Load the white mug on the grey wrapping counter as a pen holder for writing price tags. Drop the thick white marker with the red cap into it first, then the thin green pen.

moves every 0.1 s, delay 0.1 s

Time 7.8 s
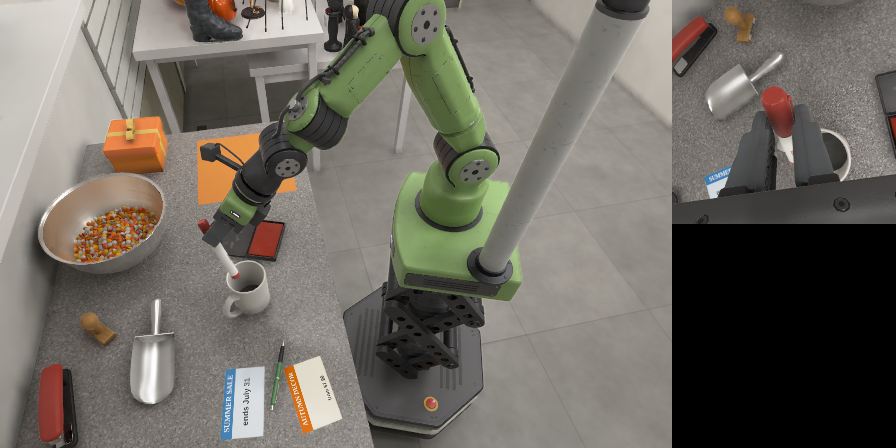C551 R446655365439579493514520597018e527572398

R499504504507499501500
hold
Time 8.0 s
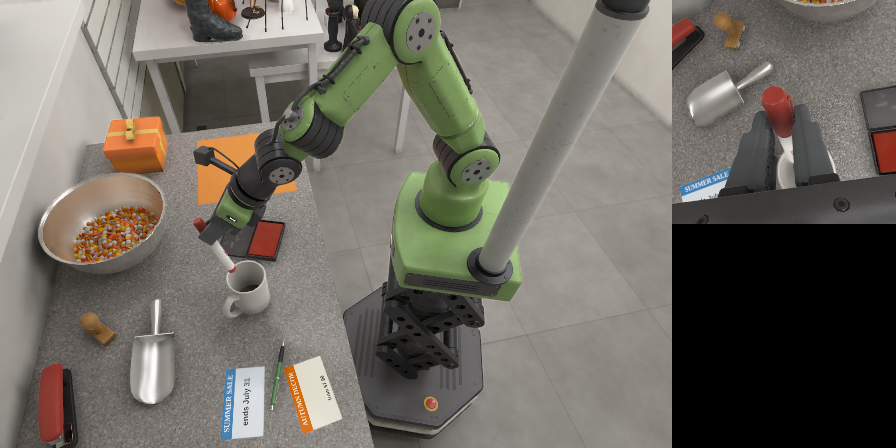C551 R445656367438578499511510599018e525573395

hold
hold
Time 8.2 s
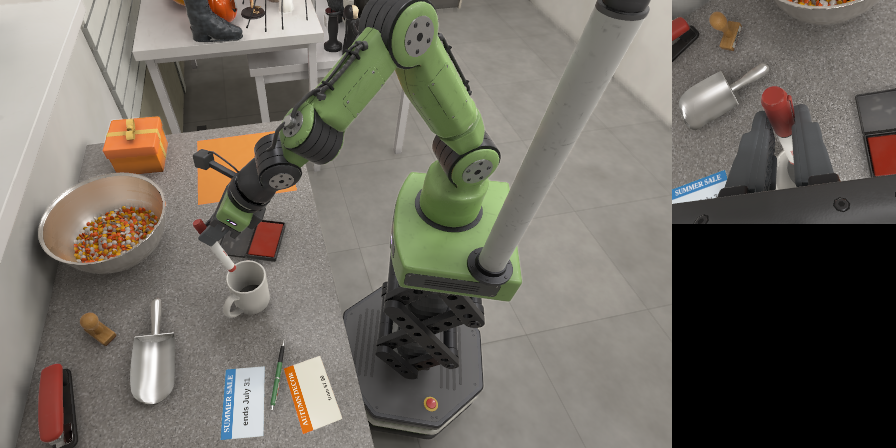C551 R444657367437578501511508599018e525574394

hold
R504507500
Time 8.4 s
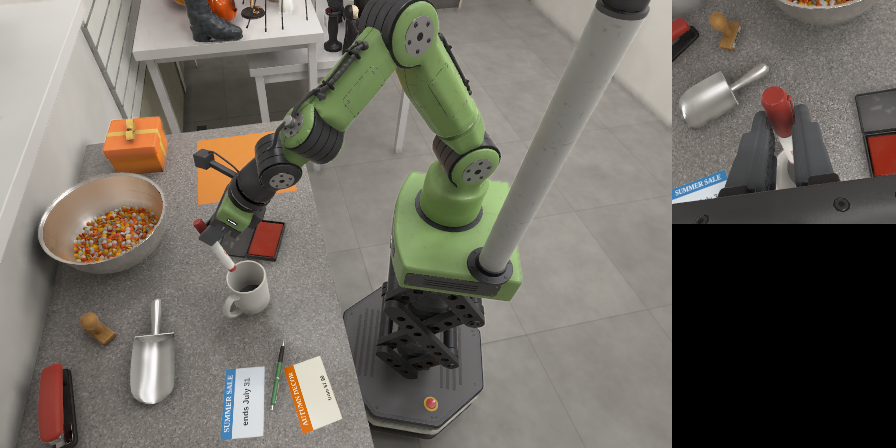C551 R445657367437578500511509599018e525574394

R507517499500500501500
R510527497e488509497
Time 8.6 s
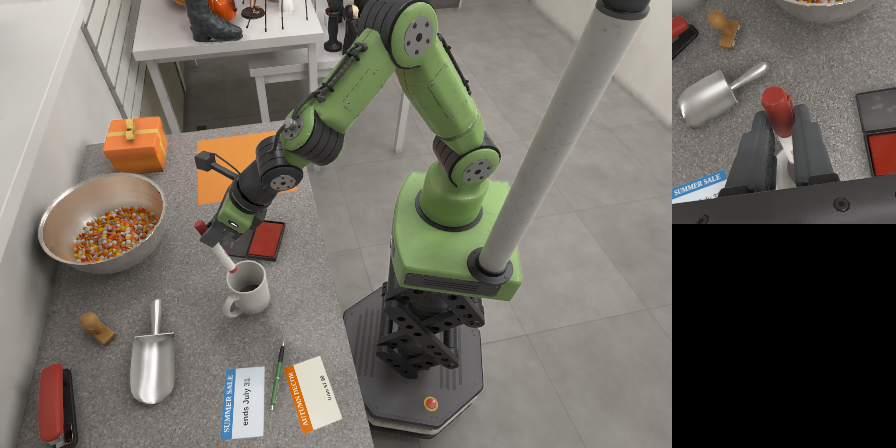C551 R445659367437578500511509599018e525574394

R512532496
R513534497
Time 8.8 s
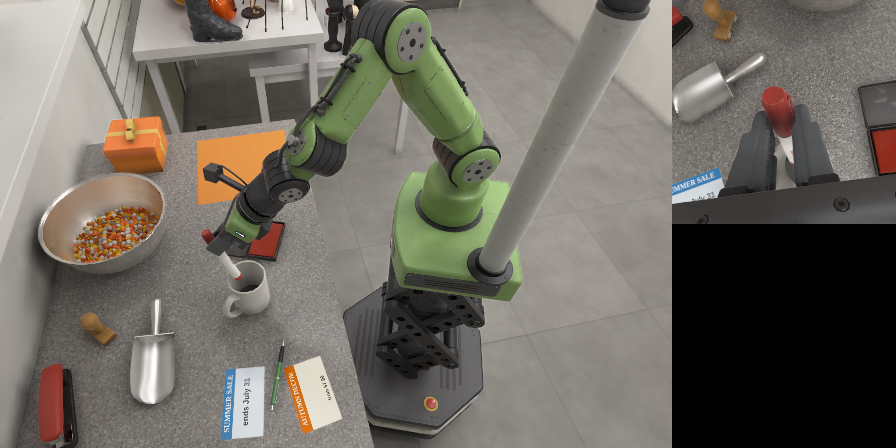C551 R447665366437578500511509599018e522575393

R513534496
R512530497
